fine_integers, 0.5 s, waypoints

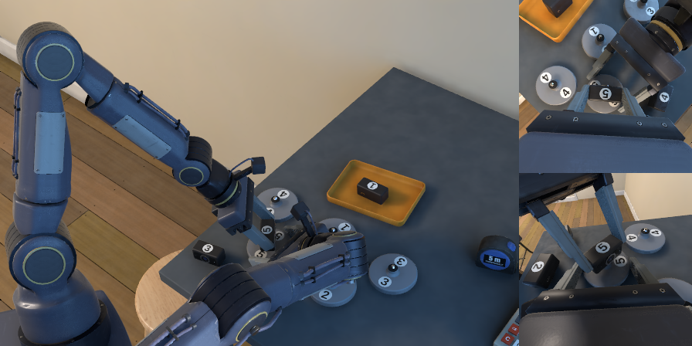R 462 258 887, -49 70 -52, 82 57 0, 89. L 456 266 926, 49 -11 -87, -23 -97 0, 59. Camera 357 -824 2162, 7 71 -70, 97 -20 -11
46229,25755,88660,-10060,-19282,-5595,8862,45554,26609,92611,29584,-3469,7947,5926

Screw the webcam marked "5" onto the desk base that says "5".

46236,25794,88688,-10033,-19282,-5637,7256,45559,26613,92435,27150,-9723,7170,4727
